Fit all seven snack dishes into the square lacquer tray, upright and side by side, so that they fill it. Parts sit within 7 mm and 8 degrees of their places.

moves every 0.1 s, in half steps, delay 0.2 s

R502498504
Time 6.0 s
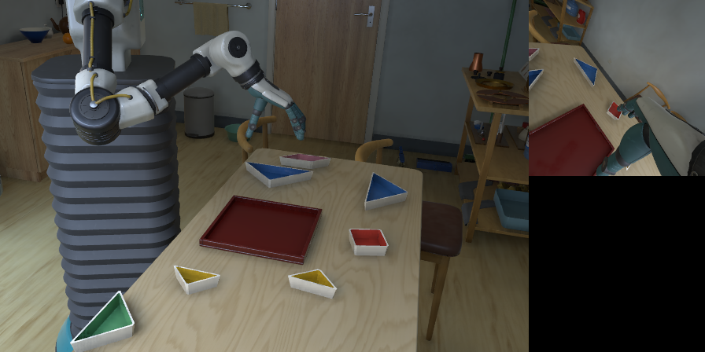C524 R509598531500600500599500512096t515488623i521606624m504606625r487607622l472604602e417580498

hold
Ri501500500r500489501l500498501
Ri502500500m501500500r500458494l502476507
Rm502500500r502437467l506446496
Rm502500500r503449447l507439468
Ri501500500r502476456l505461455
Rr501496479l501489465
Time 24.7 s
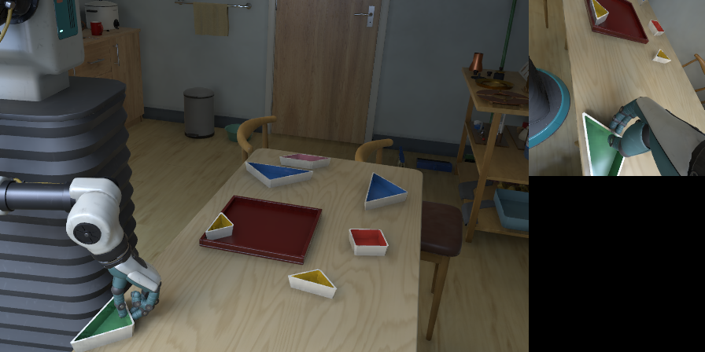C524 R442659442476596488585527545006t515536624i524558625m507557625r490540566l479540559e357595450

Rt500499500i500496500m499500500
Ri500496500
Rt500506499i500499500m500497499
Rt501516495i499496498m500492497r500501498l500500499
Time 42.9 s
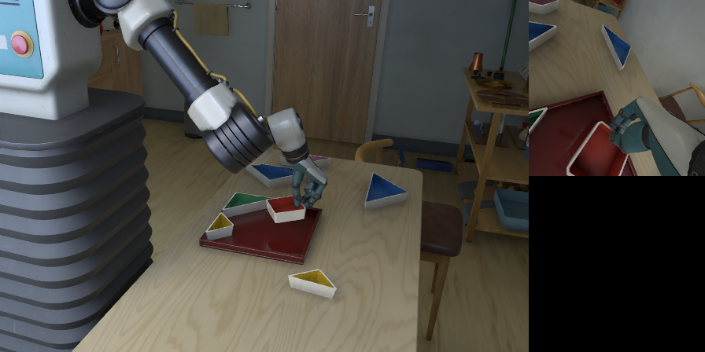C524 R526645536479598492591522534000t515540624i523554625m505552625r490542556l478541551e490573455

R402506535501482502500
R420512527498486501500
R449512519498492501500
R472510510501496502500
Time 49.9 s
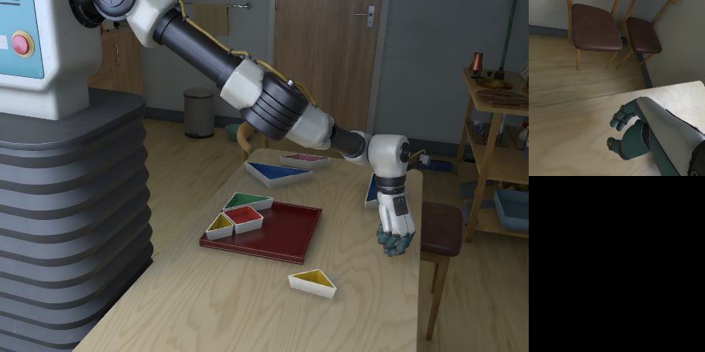C524 R576651498481591536542541419018t515530625i524563625m506563625r490540566l478539560e505562467

hold
R496494500
hold
R496492500
hold
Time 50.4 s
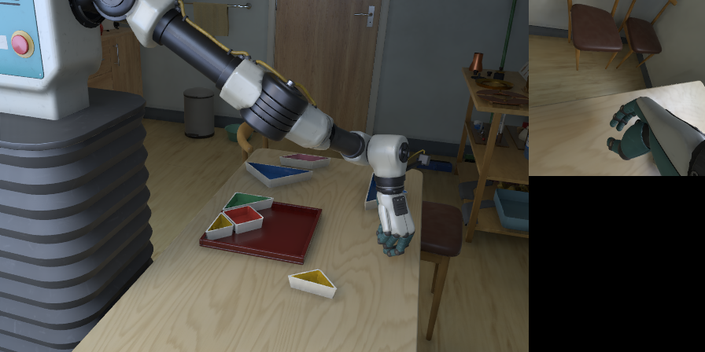C524 R575651498481592536542540419018t515530625i524563625m506563625r490540566l478539560e505562467

hold
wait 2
B504500500
B510500500
B518500500
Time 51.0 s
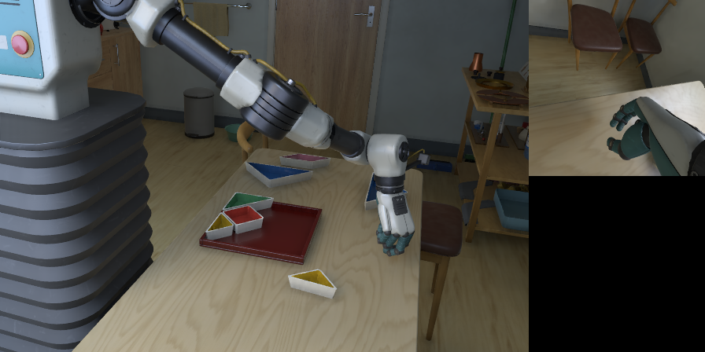C524 R575650498481592536542540419018t515530625i524563625m506563625r490540566l478539560e505562467

B524501501
B531501501
B537501501
B542501501
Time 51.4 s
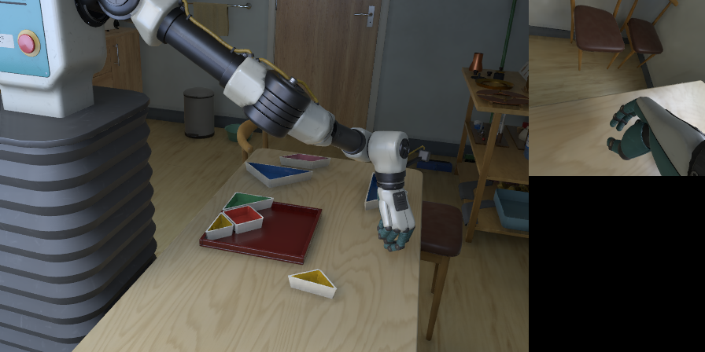C524 R577650504482591536542540419018t515530625i524563625m506563625r490540566l478539560e507562474

B546501501
B548501501
B551501502
B552502502
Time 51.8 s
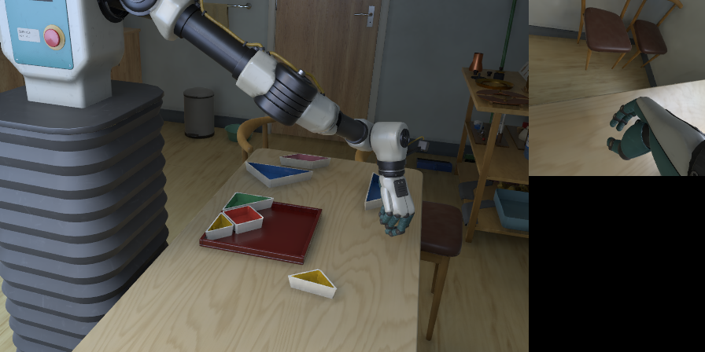C524 R582650522481592536543540419018t515530625i524563625m506563625r490540566l478539560e512562491

B553502502
B551501501
B549501501
B546501501
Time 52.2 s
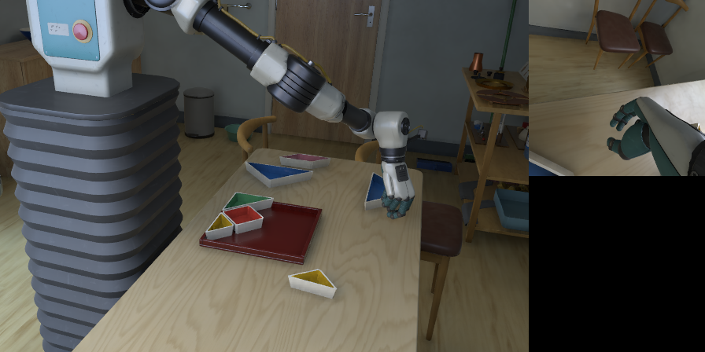C524 R588650545481592536543540419018t515530625i524563625m506563625r490540566l478539560e518562513

B543501501
B538501501
B532501501
B525500501
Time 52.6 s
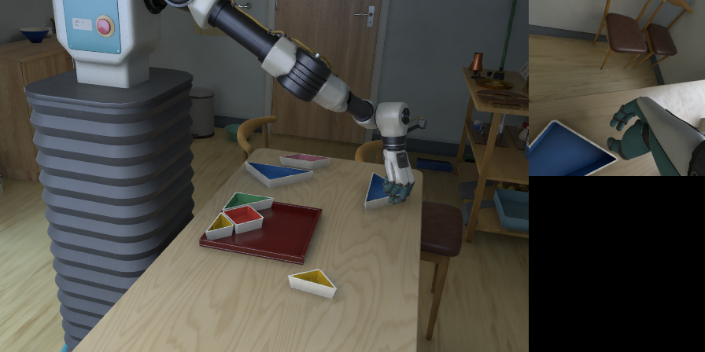C524 R594650565481592535543540419018t515530625i524563625m506563625r490540566l478539560e524562532

B518500501
B511500500
hold
hold
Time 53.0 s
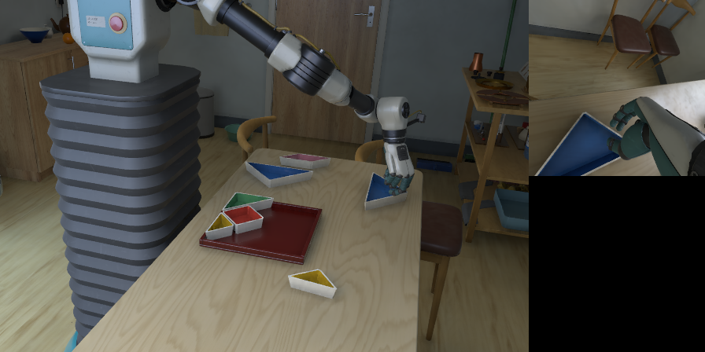C524 R597650577481592535543540419018t515530625i524563625m506563625r490540566l478539560e527562544

hold
hold
hold
hold
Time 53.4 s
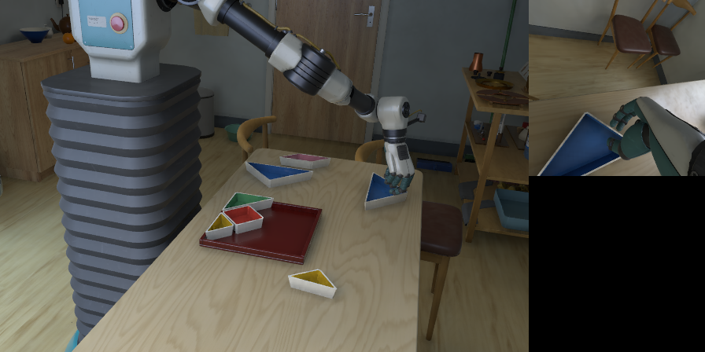C524 R597650577481592536543540419018t515530625i524563625m506563625r490540566l478539560e527562545

R500500500
R502504495
R502516495
R500528496t500506499i500497500m500495500
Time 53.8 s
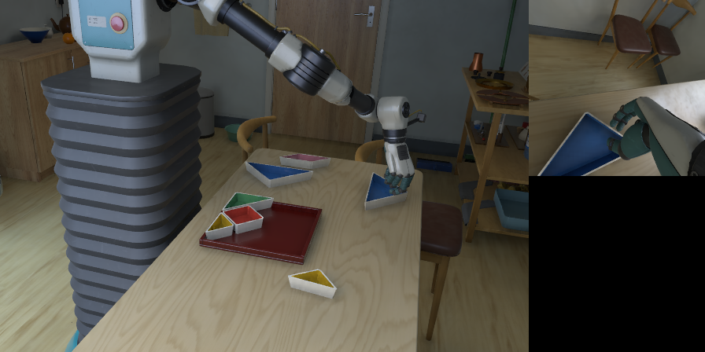C524 R597650577481592535543540419018t515530625i524563625m506563625r490540566l478539560e527562545

R497536499t500506499
R497534499t500505500i500496500m500495500
R496524500t500503500i500496500m500495500
R494512502t500503500i500496500m500495500
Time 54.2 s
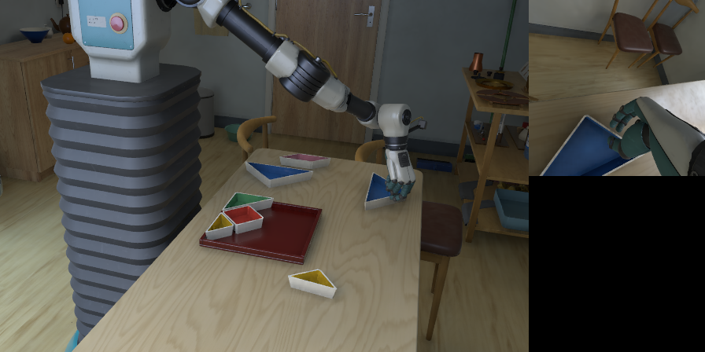C524 R598656576481591536543541420011t515534624i524561625m506560625r490540566l478539560e525568551

Rt500504500i500496500m500495500
R496496500t500504500i500496500m500495500
Rt500499500i500496500m500501500
Ri500496500
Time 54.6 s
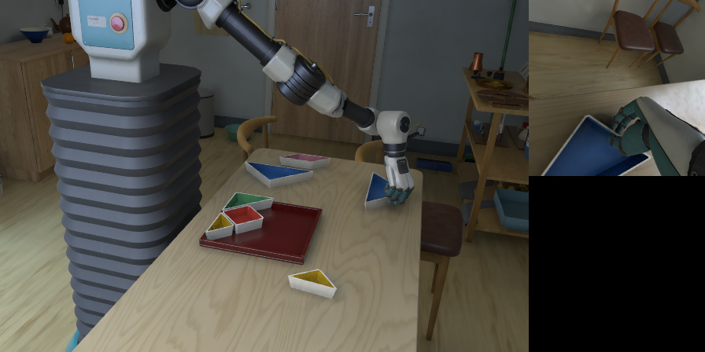C524 R598660576481592535544540420003t515537624i524556625m506555625r490540566l478539560e524571556

Rt501508497i499499499m500496498
Rt502519494i498495497m499491496r500500497l501501498
Rt503527489i497491495m499487494l501501497
R496490500t503526489i498489496m499488494r500500497
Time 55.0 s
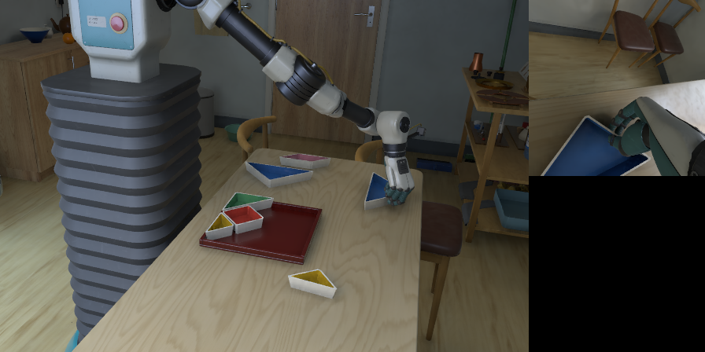C524 R598660576481592536543540419001t515537624i524553625m506553625r490540566l478539560e524571556

R496484500r500500497l501501498
R494464507500494500500m499487493r500500497l501501498
R488440518500484500500i497490495l500500498
R478422535500468500500r500500497l500500498
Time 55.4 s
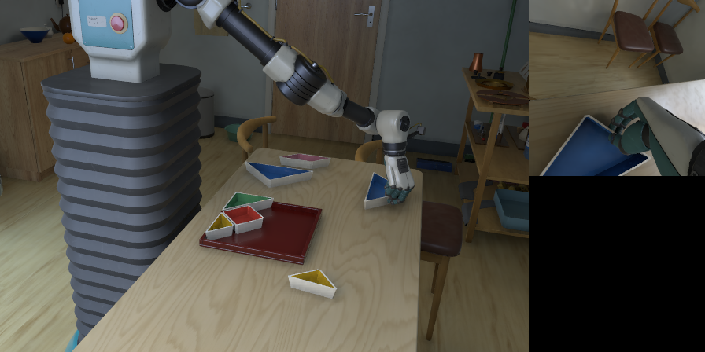C524 R598659576481592535543540419000t515539624i524553625m507553625r490540563l479540557e524571554

R463422552500450500500
R452438566501436502500i498492496m496487493r500501497l500501498
R445462571501426502500
R443482572501422502500
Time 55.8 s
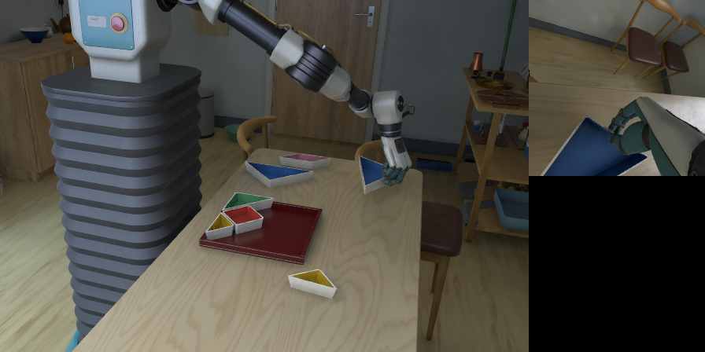C524 R593646583473592529562539432000t516539624i523552624m509553625r490540559l479540554e528559542

R444492567501422502500r500501498l500501498
R443496561501424502500
R441496555501426502500
R437496552501426502500i498492497r500502499
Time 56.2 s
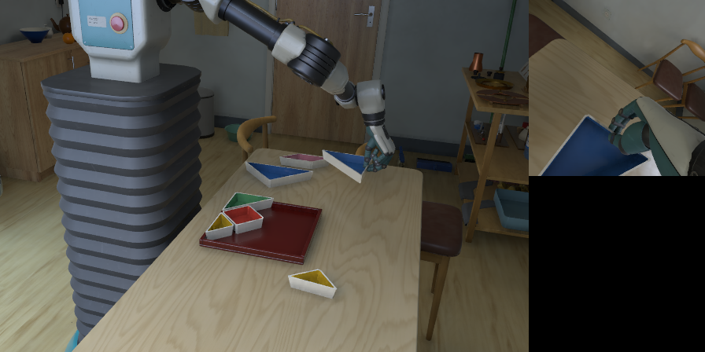C524 R582643596462592511588540473000t516539624i523552624m508553625r490541557l478542552e529555540

R436494549501426502500
R432496546501424502500
R432496539501424502500
R430496534501424502500
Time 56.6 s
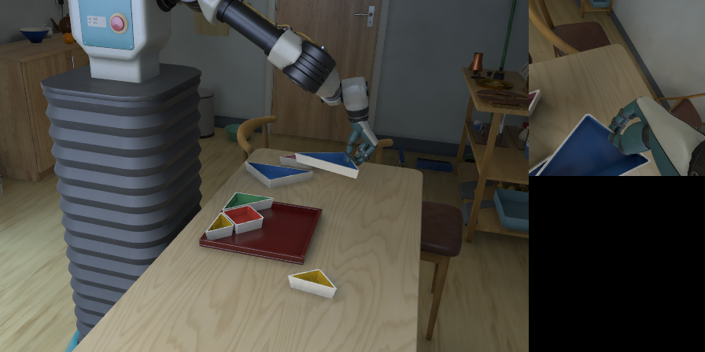C524 R570643605461592491590540518000t516539624i523553625m508553625r490543556l478542551e527559539

R428496530501424502500t501525489m497486492
R430498525501428502500
R437500520501436502500
R451502512500450500500m502489494
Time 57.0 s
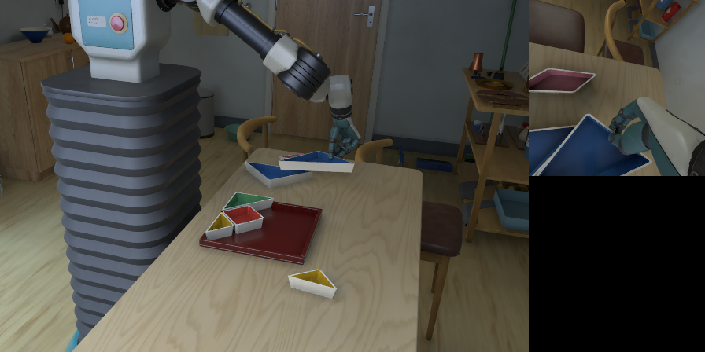C524 R559643611469591475572540556000t516539624i523553625m507552625r490543556l478542551e524563538

R470502506500470500500i498490496m503491495
R484502503499484503500
Rm499488493
hold
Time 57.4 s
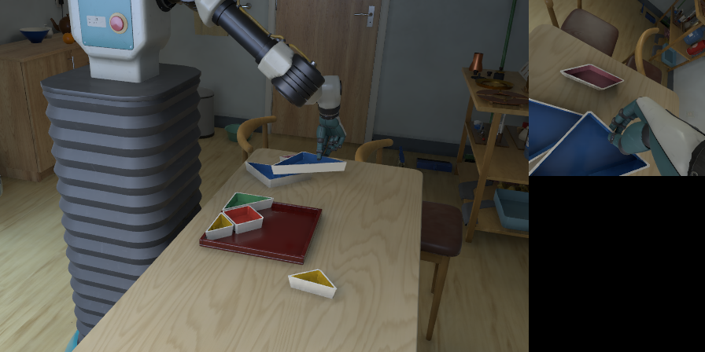C524 R549644613479592466549540578000t516539624i523553625m507552625r490543556l478542551e521567538

hold
Rt499526489i499492497m496487493
hold
hold
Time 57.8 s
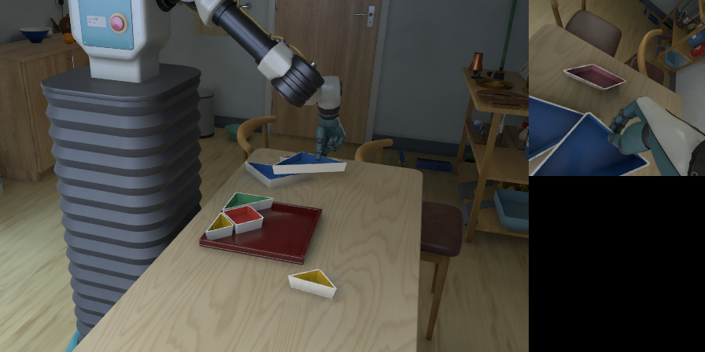C524 R549645613479591465546541579000t517538625i523553625m509552625r490543556l478542551e521567538

hold
hold
B498501497
B494503487
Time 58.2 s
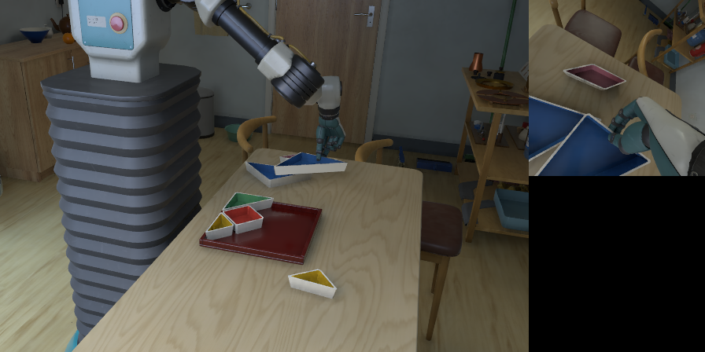C524 R549645613479591465546541579000t516539625i523552625m508552625r490543556l478542551e521567538

R497496499 B487506473
B481510458
Rt500526488i499493497 B475514446
B471516437
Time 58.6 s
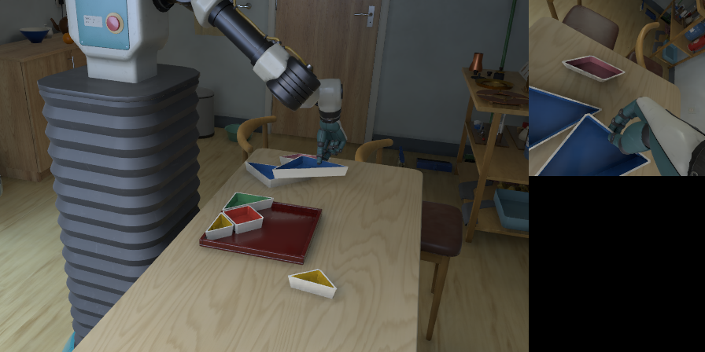C524 R548645604477591466550541576000t516539625i523552625m508552625r490543556l478542551e517567532

B469518432
Ri498495498m496486492 B467519427
B467519427
B468518430
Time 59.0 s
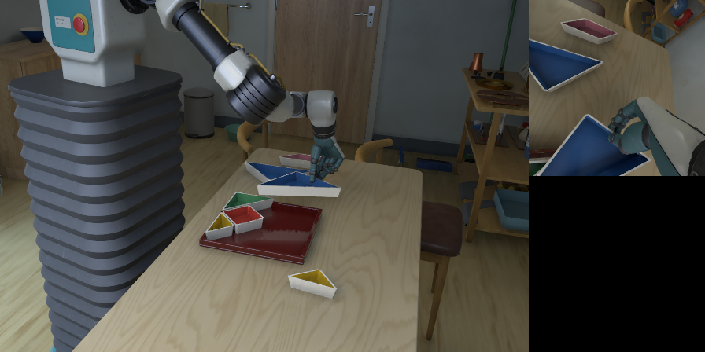C524 R541645572472591470562541567000t516539625i524552625m509552625r490543556l478542551e497567505

B471517434
B475514443
B480511455
R504498505498500501500 B485508467
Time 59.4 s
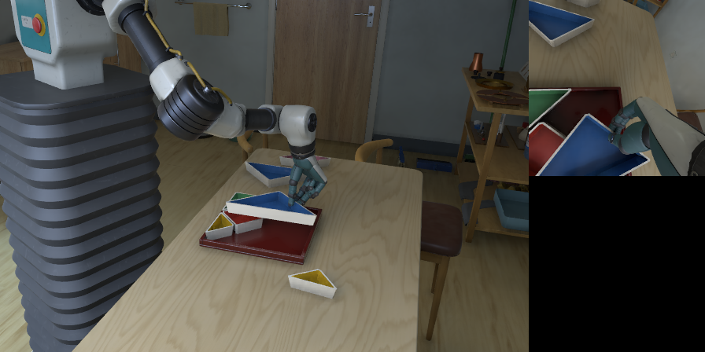C524 R522645531466591478576540550000t516539625i523553625m509552625r490543556l478542551e468567479

B492504482
hold
Rm496485491
hold
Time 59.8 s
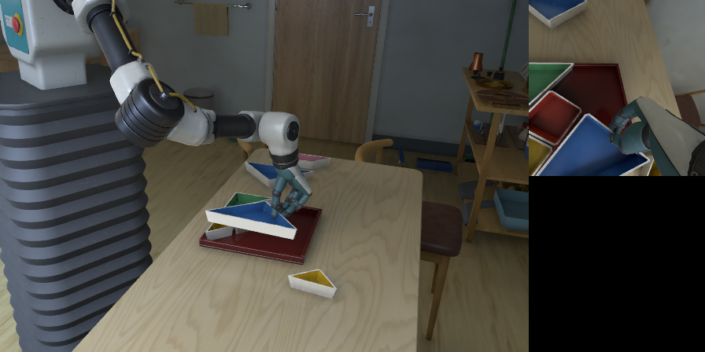C524 R514644518465592481580540544000t516539625i523553625m509552625r490543556l478542551e452568469

hold
Ri499493497m499488493
R496494502
hold
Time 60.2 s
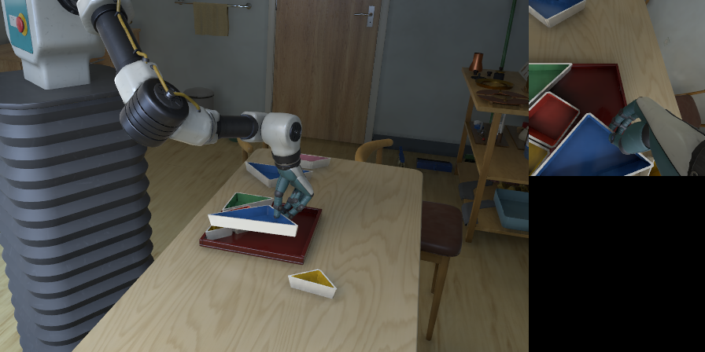C524 R515645519464591480580541544000t515539624i523553625m505552624r490543556l478542551e452567468

hold
R502498504501498502500
R502498506503494501500
R501504508505488502500
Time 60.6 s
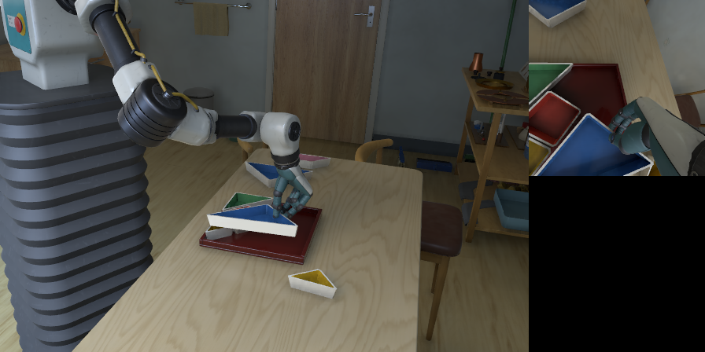C524 R515645518465591480580541544000t515539624i524553625m506552624r490543556l478542551e452568468

R501508508505484502500
R501508508505486502500
R503504507503490503500
hold
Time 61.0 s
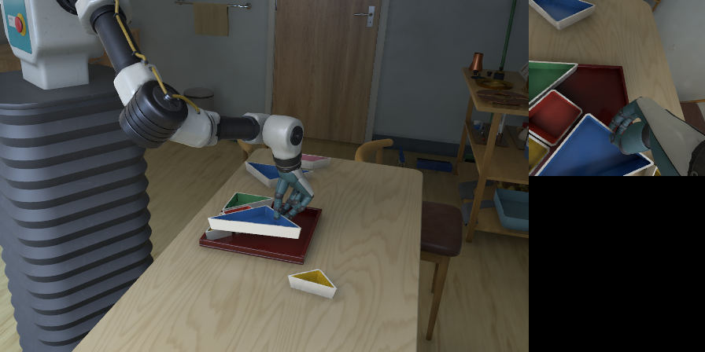C524 R515646519465592480577540550000t515539624i524553625m506552624r490543556l478542551e452569470

hold
R499496503500500500500
hold
hold
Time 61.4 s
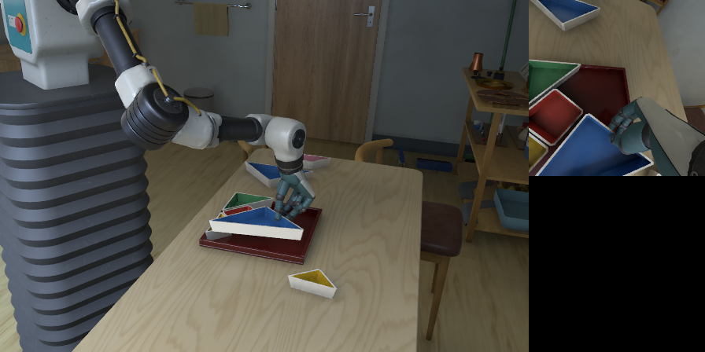C524 R516647520465592481574540555000t515539624i524553625m506552624r490543556l478542551e452570471

R498496501503504503500
R498500501506506508500
R499506498506506508500
R500514500505504507500
R501522502
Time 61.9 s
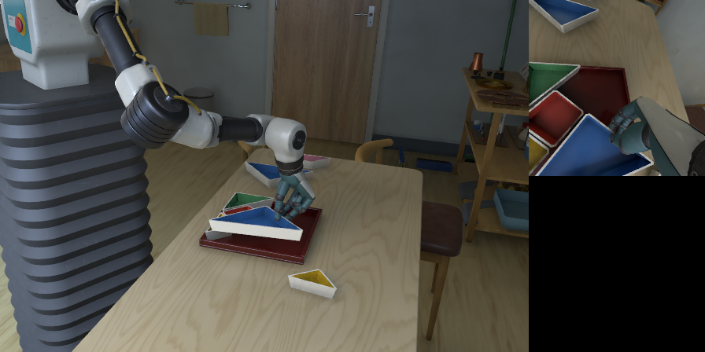C524 R515648520463591483574540554000t515539624i524553625m506552624r490543556l478542551e452569471

R499526503
R498526501
R498526501
R498524501
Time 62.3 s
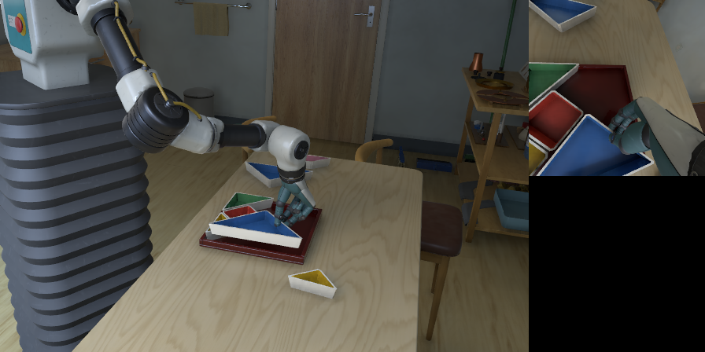C524 R516652520460591486574540554000t515539624i524553625m506552624r490543556l478542551e451573473

R497520503
R495512504
R494504502
R494500502
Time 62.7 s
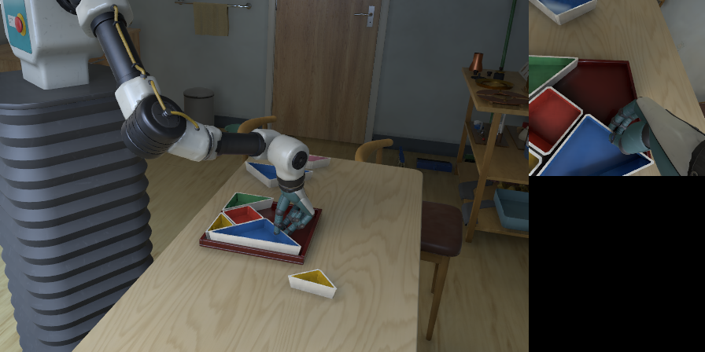C524 R515658520460591486574540554000t515539624i524553625m506552624r490543556l478542551e450578477

R494500500499502498500t500519492i499495498m500491496
R494500500504502494500t500507498i500498500m500497499
R494500500507502491500t500499500i500501500m500501500
R494500500505502491500t500497500i500504500m500503500
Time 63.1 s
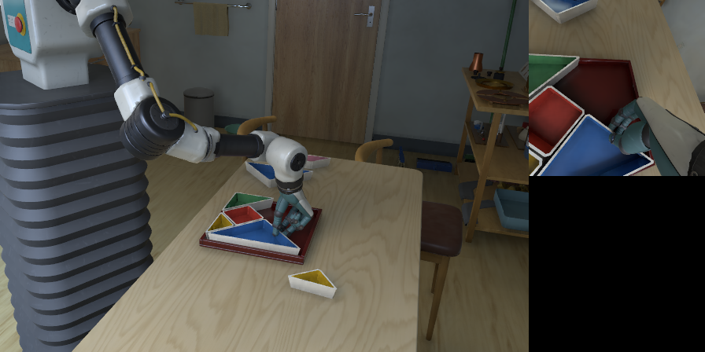C524 R515658520461591486574540553000t515539624i524553625m506552624r490543556l478542551e449578477

Rt500496500i500506500m500506500
R498498501502500499500t500493499i501510500m500510500r500498504l501498504
Ri500507501m500508501l500499503
Rt500497500r500498507l501498506
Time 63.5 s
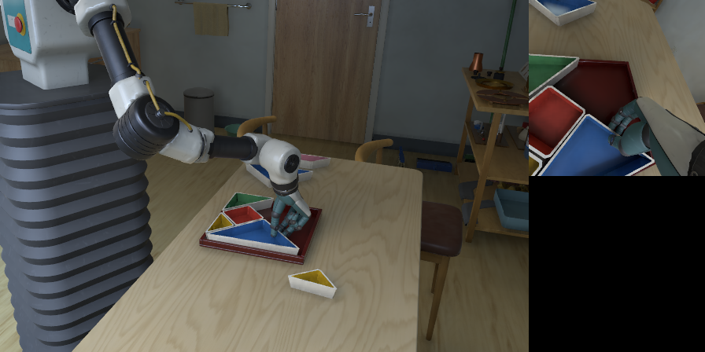C524 R514659520466593490577534554004t515536625i524555625m506554624r490543556l478542551e447577474

Rr500500504l500499503
Rr500500504l500500503
R499492503l500500502
R499484503r500500502
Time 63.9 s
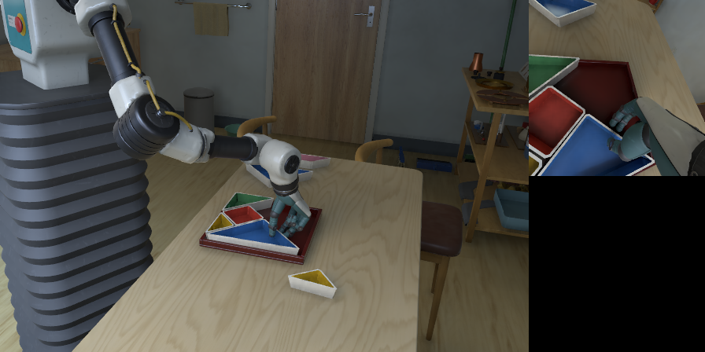C524 R514659520466593490577534554018t515530624i524563626m506563625r490541562l479540556e447576474

R500468504500498500500i499500500r500500502
R499450507499494498500l501500501
R496442521497482499500r500499501
R491452541498464501500
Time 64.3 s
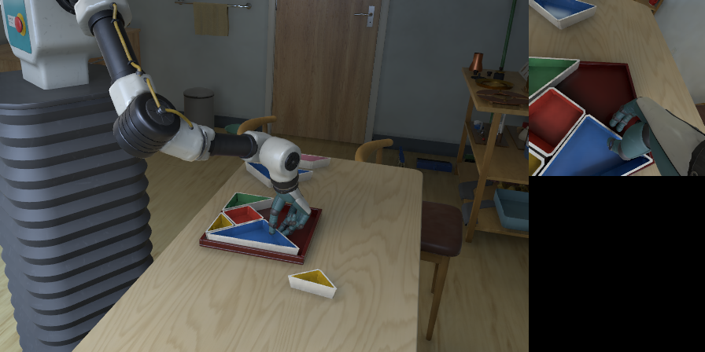C524 R514656520466593490577534554018t515530625i524563626m506563625r490541565l478540558e448574472

R491468560498446501500
R489484576498432501500
R487494583496426500500l500499501
R485498584497424499500
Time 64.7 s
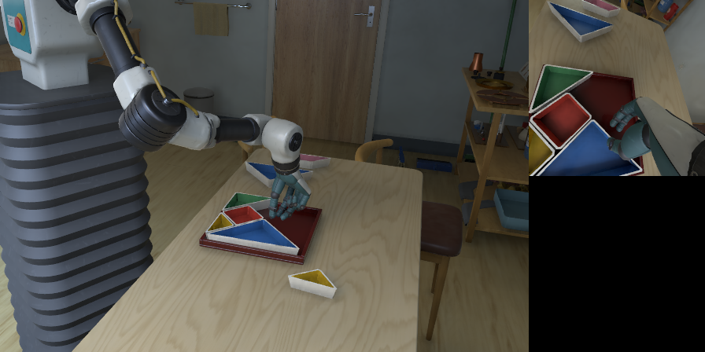C524 R513647526469593482564534569018t515530625i523563626m506563625r490540566l479540559e451572472

R485498582497422497500
R484498581497422497500
R484498581497424497500
R484498581499422498500
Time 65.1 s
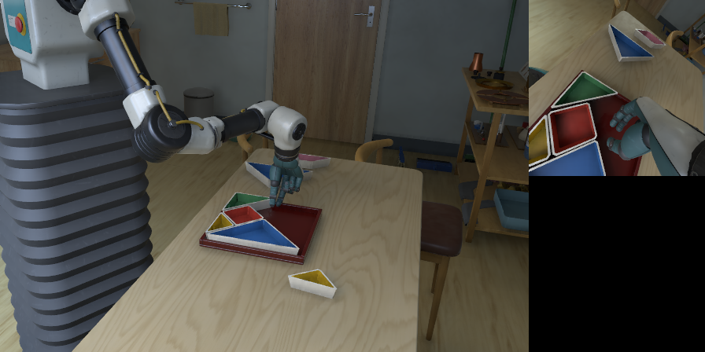C524 R511647542483593467522536591018t515530625i523563626m506563625r490540566l479539560e451586491

R483498579499422498500
R483498579499422498500
R482498577498422496500
R484496576500424496500
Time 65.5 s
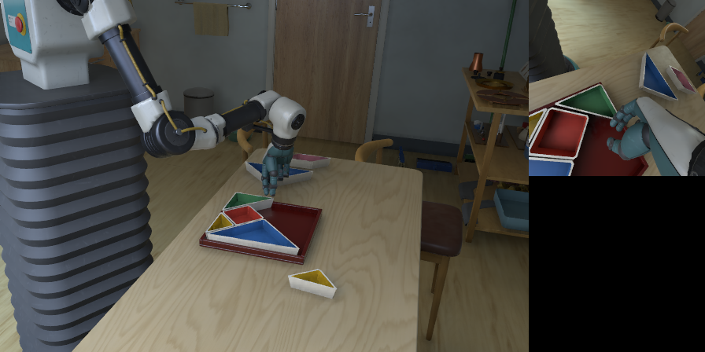C524 R509647557503593463474537589018t515530625i523563626m506563625r490540566l479539560e450594514

R483496574501424497500
R483496574501422497500
R485498573501422497500
R485498573501424497500
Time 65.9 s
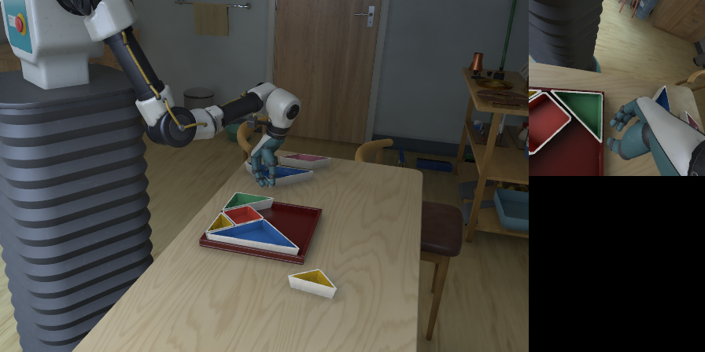C524 R507647573523592470434538565018t515530625i523563626m506563625r490540566l479539560e447595535

R485498573503422497500
R485496573503422497500
R485496573503422497500
R487498573502424499500
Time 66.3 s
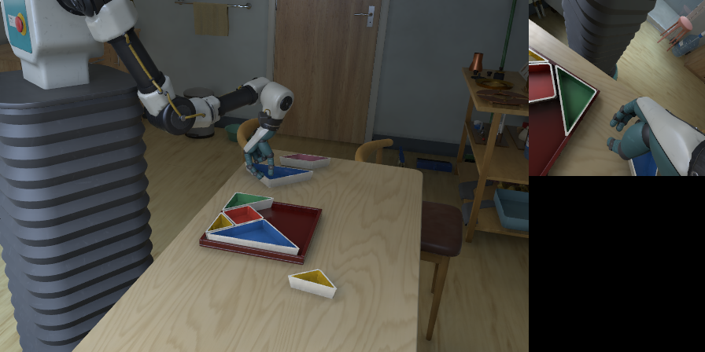C524 R505647588537592487411539523018t515530625i523563626m506563625r490540566l479539560e445593551

R489504567502428499500
R491510560502434499500
R492512547502450499500
R495510528502470499500
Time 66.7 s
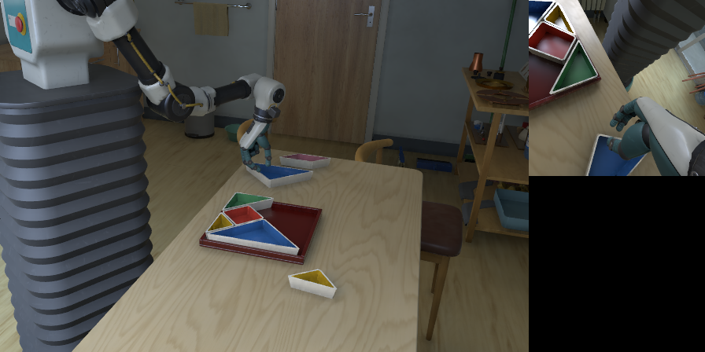C524 R504648603539592508411540477018t515530625i523563626m506563625r490540566l479539560e443587564

R496506512502486499500
hold
hold
hold
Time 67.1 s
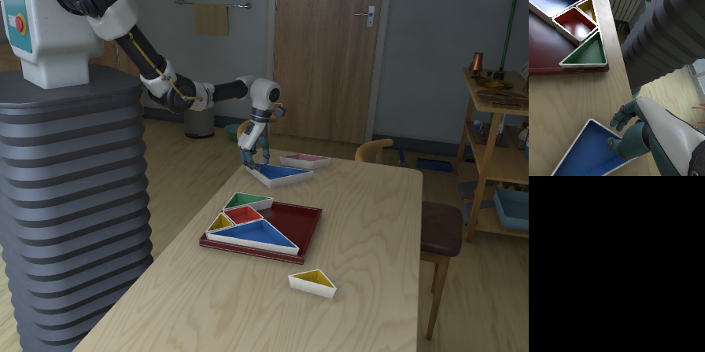C524 R503651610536592518420540456018t515530625i523563626m506563625r490540566l479539560e443584569

R498498501500500500500
hold
hold
hold
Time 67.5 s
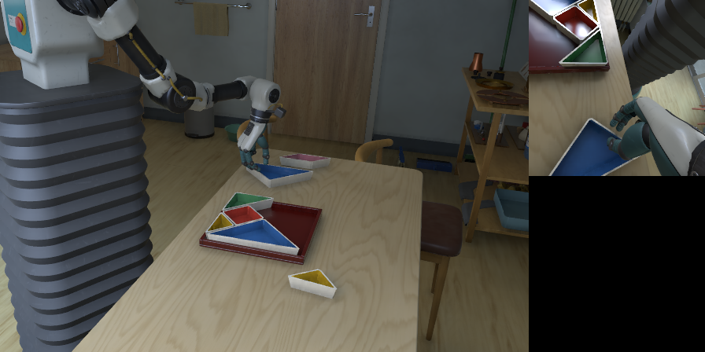C524 R503651610535592519420540456018t515530625i523563626m506563625r490540566l479539560e443584569

hold
hold
R497496499
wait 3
R497500499
R496504500502500499500
R496516500
R496526500t500506500i500494500m500495500
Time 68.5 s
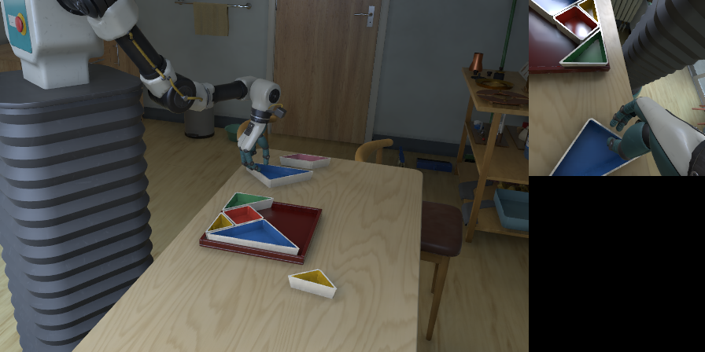C524 R503651610535592519420540456018t515530625i523563626m506563625r490540566l479539560e443584569

R497534499
R498532501t500506500i500494500m500495500
R498522501t500506500i500493500m500495500
R498510501t500505500i500494500m500495500
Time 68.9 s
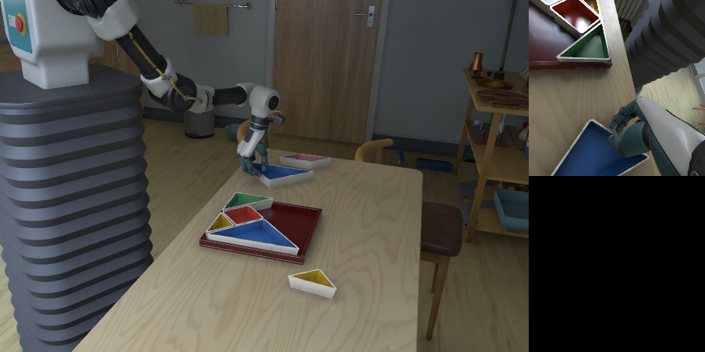C524 R502656610535591520420540456010t515534625i523559626m506559625r490540566l479539560e443584569

R497504499t500502500i500494499m500495500
R497500499t501504499i500497499m500499500
Rt502514495i499494497m500497497r500500499l500501499
Rt503525490i498491496m500493496r500500497l501500497
